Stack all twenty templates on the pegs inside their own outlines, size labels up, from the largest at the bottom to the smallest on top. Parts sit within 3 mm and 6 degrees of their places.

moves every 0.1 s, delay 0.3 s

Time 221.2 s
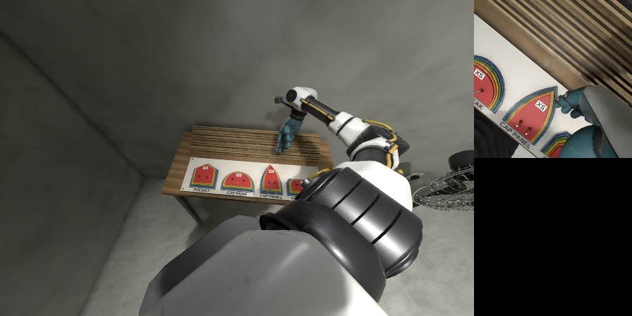C555 R552639362481548415488585551096t515488623i521605624m504606625r487606622l473602604e590580314 E463555

hold
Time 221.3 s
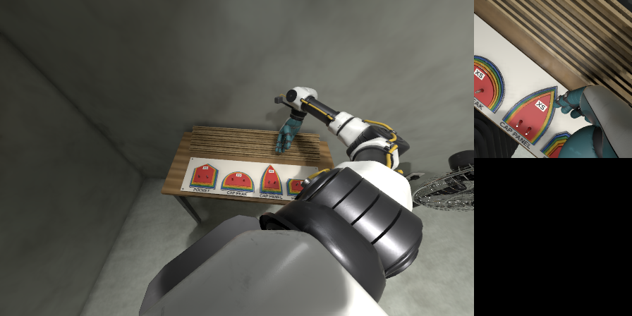C555 R552639362481548415488585551096t515488623i521605624m504606625r487606622l473602604e590580314 E463555

hold
hold
hold
hold
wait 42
done
